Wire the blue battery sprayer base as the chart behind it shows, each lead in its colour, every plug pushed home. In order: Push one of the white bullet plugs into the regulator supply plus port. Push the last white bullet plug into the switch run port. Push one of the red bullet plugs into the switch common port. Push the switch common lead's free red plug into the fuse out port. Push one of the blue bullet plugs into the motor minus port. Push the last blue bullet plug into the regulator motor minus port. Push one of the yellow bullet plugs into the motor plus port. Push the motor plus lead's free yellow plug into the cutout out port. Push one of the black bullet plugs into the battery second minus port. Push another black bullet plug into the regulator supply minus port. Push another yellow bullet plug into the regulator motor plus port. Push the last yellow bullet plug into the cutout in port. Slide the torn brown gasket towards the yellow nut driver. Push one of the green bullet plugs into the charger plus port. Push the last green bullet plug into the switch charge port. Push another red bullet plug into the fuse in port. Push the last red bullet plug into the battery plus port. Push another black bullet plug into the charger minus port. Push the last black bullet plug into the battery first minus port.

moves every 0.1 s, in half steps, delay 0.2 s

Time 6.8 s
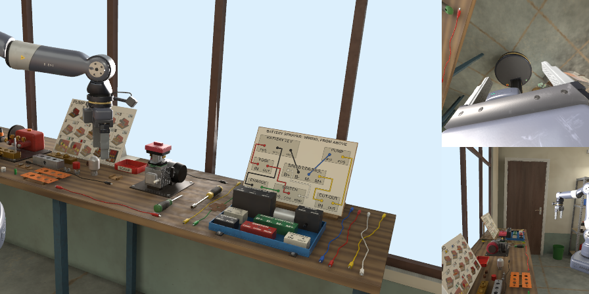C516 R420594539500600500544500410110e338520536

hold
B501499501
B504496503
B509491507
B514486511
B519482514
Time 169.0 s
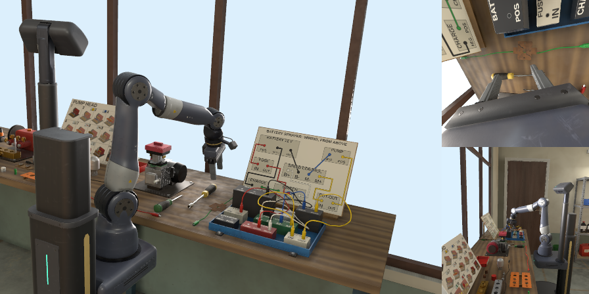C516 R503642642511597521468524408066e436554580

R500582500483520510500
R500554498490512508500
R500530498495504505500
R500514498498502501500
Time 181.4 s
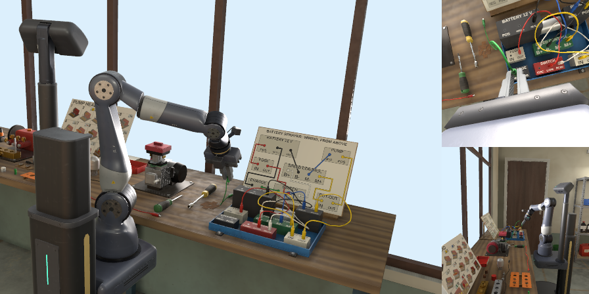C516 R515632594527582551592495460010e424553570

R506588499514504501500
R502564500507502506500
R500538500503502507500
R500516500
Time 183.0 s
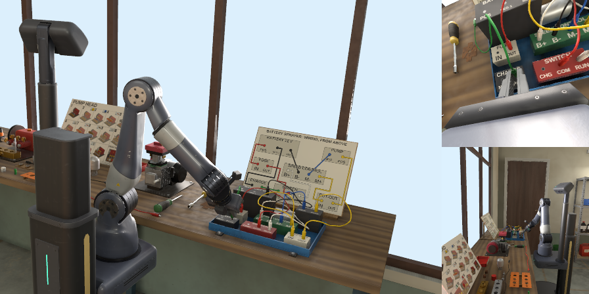C516 R519659594531571564590500457010e446555566

R500520500
R500520500
R500518500
R500512502
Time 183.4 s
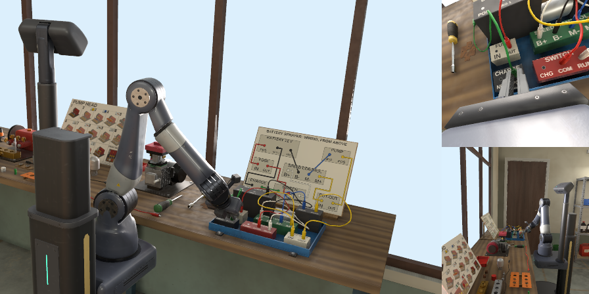C516 R519661594531569565590499457010e448556566

R500506502
hold
hold
R500500500500500500500
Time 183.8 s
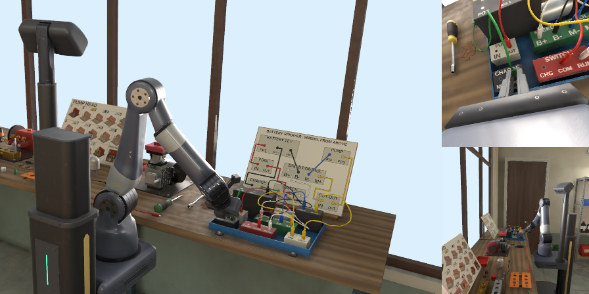C516 R519661593531570564590500457010e447556566

hold
hold
hold
R500500500500500500515
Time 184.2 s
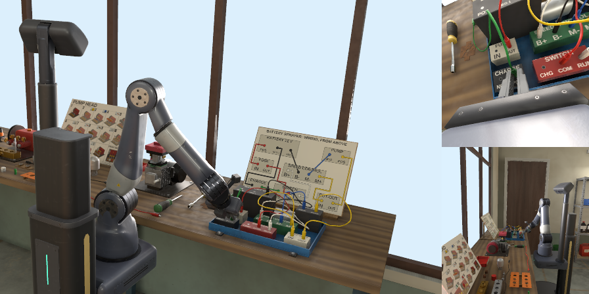C516 R519661593531570564590500457010e447556566

hold
hold
hold
hold
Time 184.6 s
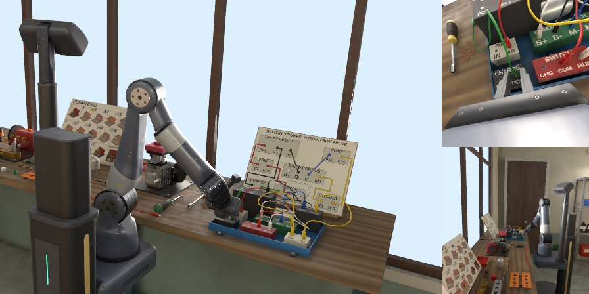C516 R519661593531570564590500457025e447556566

R497490493498504500500
R493474486499508496500
R490446481502518492500
R491416479504528493500
R492398490509538498500
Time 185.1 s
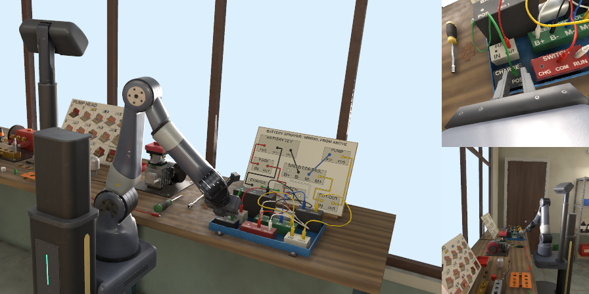C516 R518657591535570562588498453025e438554567

R497394505516544504500
R503402521522544509500
R507412532529544515500
R508426543536542521500
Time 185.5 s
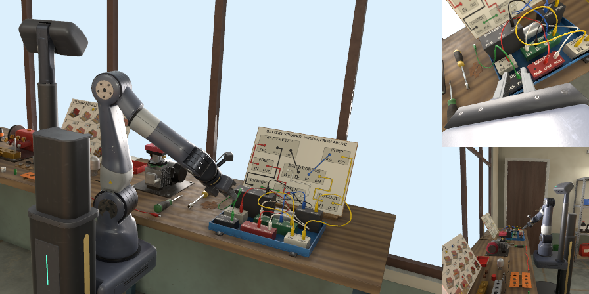C516 R517638590551565555573501432025e418553572

R508436551543542527500
R507452557544540531500
R506462563545536535500
R507474567546534540500
